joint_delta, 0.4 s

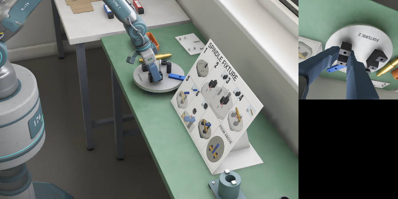R joints -25 41 107 0 14 2, 583 262 75, 29 13 -95, -41 91 1, 24. Torso joints 178. Base. Camera 756 -1378 1235, -9 78 -62, 99 12 0

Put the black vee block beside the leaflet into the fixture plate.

R501513499499489500476 B500500500
